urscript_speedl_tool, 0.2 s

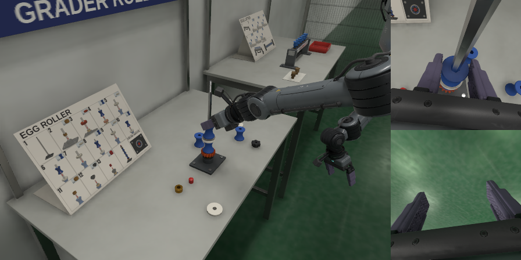R 624 810 881, 40 91 -7, -38 24 89, 94. L 53 526 853, -55 62 56, 71 0 70, 42. Base. Camera 1450, 0 55 84, 100 0 0

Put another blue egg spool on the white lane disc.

speedl(in_tool([0.000, 0.000, 0.000, 0.00, 0.00, 0.00]), a=5) # right
rq_move(0) # right
speedl(in_tool([-0.019, 0.000, 0.016, 0.00, 0.00, 0.00]), a=5) # left
rq_move(167) # left
set_base([0.000, 0.000, 0.00])
